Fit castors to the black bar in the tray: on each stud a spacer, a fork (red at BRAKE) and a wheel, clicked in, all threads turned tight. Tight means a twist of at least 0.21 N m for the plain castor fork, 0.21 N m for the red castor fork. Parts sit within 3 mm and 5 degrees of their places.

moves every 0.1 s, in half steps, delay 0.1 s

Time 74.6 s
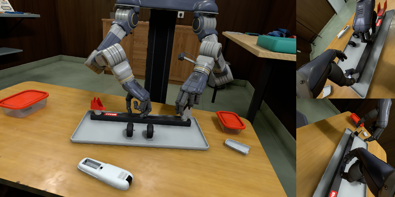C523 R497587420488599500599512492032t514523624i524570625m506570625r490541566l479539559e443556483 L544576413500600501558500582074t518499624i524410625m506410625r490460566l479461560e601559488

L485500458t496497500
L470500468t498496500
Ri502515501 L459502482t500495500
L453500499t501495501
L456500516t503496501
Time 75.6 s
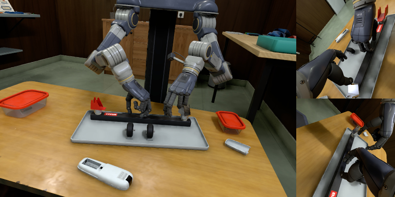C523 R497587420488599500599512492032t514523624i524570625m506570625r490541566l479539559e443556483 L532576414500600500558500581067t515492625i524410625m506410625r490460566l479461560e597559486

L541500518t501504500
Ri502515502 L547502501
L544502484t497505499
L534500469
L521500459t495502499
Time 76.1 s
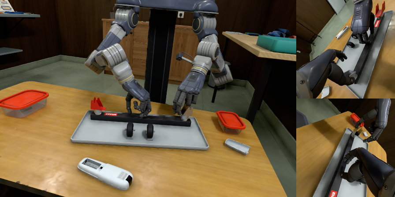C523 R497587420488599500599512492032t514523624i524570625m506570625r490541566l479539559e443556483 L543576415500600500558500582072t519497624i524410625m506410625r490460566l479461560e601560489

L502500455t495499500
L483500458t495498500
L467500468t497497500
Rm500501500 L459500482t500496501
L460500498t502496501
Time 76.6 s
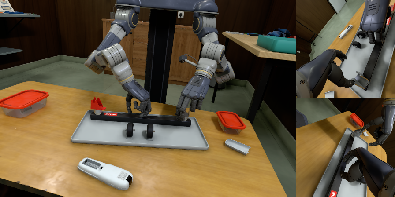C523 R497587420488599501599512492032t514523624i524570625m506570625r490541566l479539559e443556483 L540576405500600501558499582073t511499624i524410625m506410625r490460566l479461560e598555482

Ri502515503 L466500509t503496501
L475500512t504497501
L485500510t504499500
L492496500t504500500
Ri502516501 L493490490t504501500
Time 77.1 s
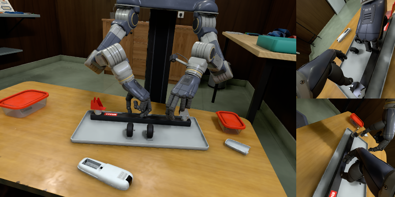C523 R497587420489599500599511492032t514523624i524569626m506570625r490541566l479539559e443556483 L533576406500600500558500581068t514493625i524410625m506410625r490460566l479461560e595555481

L498482490t502502500
L504480501500496500500t500497500i500505500m500504500
L523482528500478500500t499489500i500513500m500512500e517510514
Ri502516500 L544486552500460500500m500512500
L552492562500452500500t499496500i500502500m500502500
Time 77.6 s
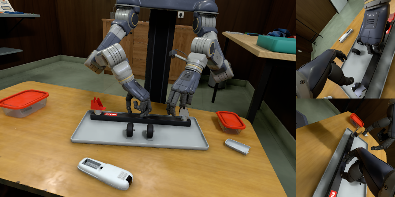C523 R497587420489599501599511492032t514523624i524570626m506570625r490541566l479539559e443556483 L536572409500600500548500588056t516489625i524418625m506417625r490460566l479461560e597557483

L547496557500454500500t500483497i499508499m500507498r500500498l500499498
L533500541500468500500t500501500i500501500m500501500r499500500l500499500
L517502522501482499500t501486497i499510499m500510498r500500499l500500499
Rm500499501 L507502510t500505501i500498501m500500501r500500501l500500501
hold
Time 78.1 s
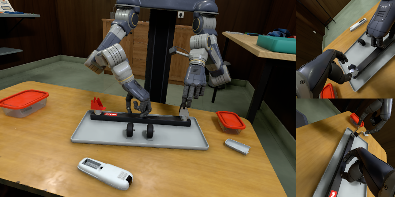C523 R497587420488599500599512492032t514523624i524570625m506570625r490541566l479539559e443556483 L545571420500600500520500598036t516477623i523427625m506426624r490460565l479461559e598562490

Ri501515502 Lt499507501
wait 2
Rm500501500
Ri502514502
L500502500
Ri502514503
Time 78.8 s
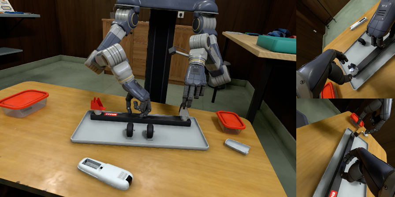C523 R497587420488599500599512492032t514523624i524570625m506569625r490541566l479539559e443556483 L545571420500600500520500598044t515483624i523423626m506423625r490460566l479461559e598562490

hold
hold
hold
L501514499500486500500
Ri502515501 L501532499499476501500
